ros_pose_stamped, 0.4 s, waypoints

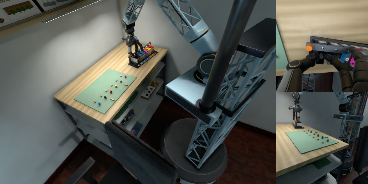R 763 32 928, 0 -7 -100, 30 -95 7, 12, tips 0 -20 176, 30 94 176, 0 15 178, -30 95 176. Base. Camera -237 684 1606, 60 -38 -70, -61 -79 -9
pose: {position: {x: 0.7627, y: 0.0319, z: 0.9281}, orientation: {x: 0.988, y: 0.151, z: -0.006, w: 0.036}}
gripper: {position: 0.0116}
thumb: {thumb_x: 0.0000, thumb_y: -0.0198, thumb_z: 0.1755}
index: {index_x: 0.0303, index_y: 0.0944, index_z: 0.1763}
middle: {middle_x: 0.0000, middle_y: 0.0151, middle_z: 0.1780}
ring: {ring_x: -0.0303, ring_y: 0.0947, ring_z: 0.1763}
base: {forward: 0.0000, left: 0.0000, turn_left: 0.000}

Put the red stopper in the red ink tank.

pose: {position: {x: 0.7628, y: 0.0319, z: 0.9282}, orientation: {x: 0.987, y: 0.158, z: -0.005, w: 0.037}}
gripper: {position: 0.0254}
thumb: {thumb_x: 0.0000, thumb_y: -0.0250, thumb_z: 0.1755}
index: {index_x: 0.0303, index_y: 0.1145, index_z: 0.1648}
middle: {middle_x: 0.0000, middle_y: 0.0231, middle_z: 0.1779}
ring: {ring_x: -0.0303, ring_y: 0.1178, ring_z: 0.1629}
